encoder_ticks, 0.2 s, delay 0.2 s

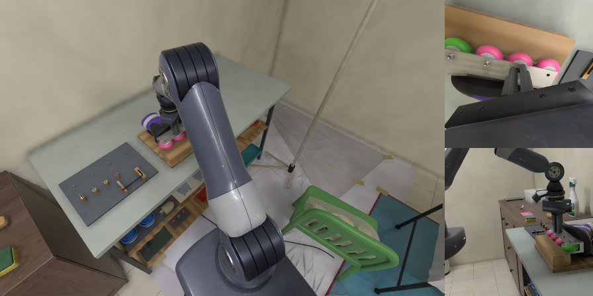R joints 6 51 68 1 61 131, 596 -30 98, 1 0 -100, -68 73 -1, 8. Torso joints 511. Base. Camera -5 143 720, 52 -36 -78, -55 -83 1
2111,2633,2823,2061,2738,3539,8,511,0,0,2048

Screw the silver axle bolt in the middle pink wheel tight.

2110,2633,2823,2059,2737,3930,0,511,0,0,2048
